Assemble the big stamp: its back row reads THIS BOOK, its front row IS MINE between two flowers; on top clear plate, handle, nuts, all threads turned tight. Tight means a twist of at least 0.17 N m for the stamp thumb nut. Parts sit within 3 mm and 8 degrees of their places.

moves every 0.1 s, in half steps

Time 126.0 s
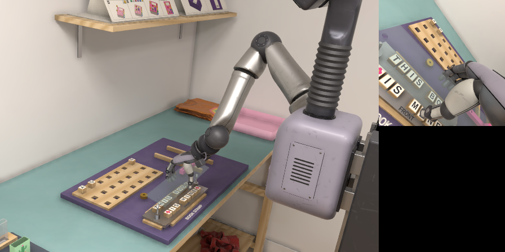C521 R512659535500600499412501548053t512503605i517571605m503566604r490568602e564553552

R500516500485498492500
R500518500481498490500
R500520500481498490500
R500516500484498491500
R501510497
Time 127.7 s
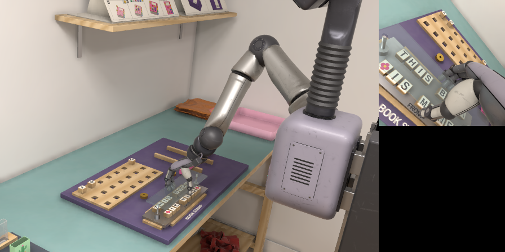C521 R513665535508599485412514546053t512503605i517571605m503566604r490568602e563556553

hold
hold
R501504497502500499500
R501508497503500501500
R501512497504500503500
R501514497506500506500
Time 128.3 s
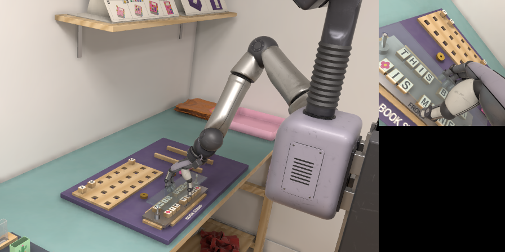C521 R513666535508599486412513546053t512503605i518571605m503566604r489569602e563557554

R501514497508500511500
R501512497511500517500
R503510496511500521500
R503508496511500521500t501527497i500483499m500498500r500496500
Rt500509500i500494500m500499500r500499500
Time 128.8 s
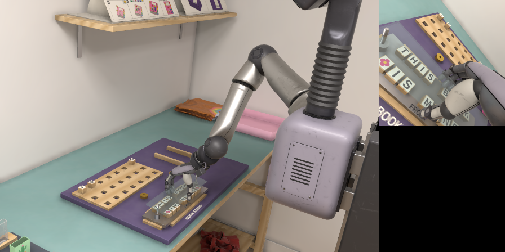C521 R513669535499600492412503547053t512503605i518571605m503566604r489569602e565564559

Rt500499500i500501500m500501500r500501500
hold
hold
hold
R501500497t500499500i500501500m500503500r500503500
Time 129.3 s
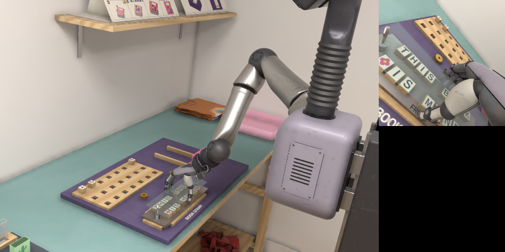C521 R513670535494600494412498547058t512500605i518574605m503567604r489570602e566566560

R501502497t500497500i500503500m500505500r500505500
R501504497t500495500i500507500m500512500r500510500
R499504498i500507501r500509500
R499504498t500497500i499508500m500509500r500507500
R499504498t500498500m500507501r500506500
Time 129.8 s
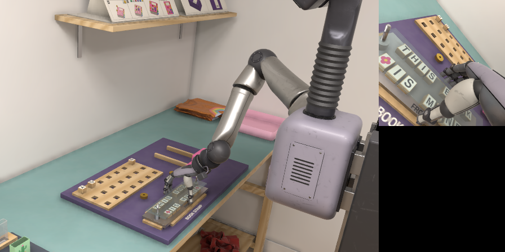C521 R513670535494600494412498547074t512495605i518583605m503579605r489581602e566567560

Ri500503500m500506501r500505500
Ri500501500
hold
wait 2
R501488497
R501476497502500499500e511482499
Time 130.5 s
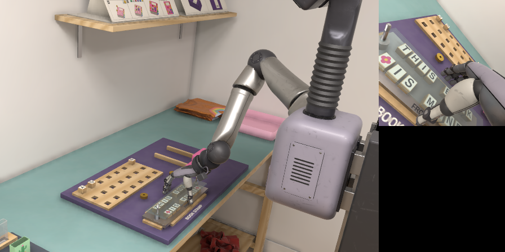C521 R513670535494600494412498547079t512494604i518585605m503585606r489586602e565567560

R498460496506500494500
R498452496512500489500
R497462495511500487500
hold
R499490498
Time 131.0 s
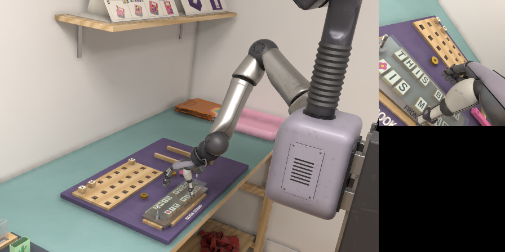C521 R513664534500600500412500547079t512494604i518585605m503585606r489586602e564559555

hold
hold
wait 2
Rr500499500
Rt500498500i501502500m501501500r500484499
Rt500497499i502503500m502503500r501459487
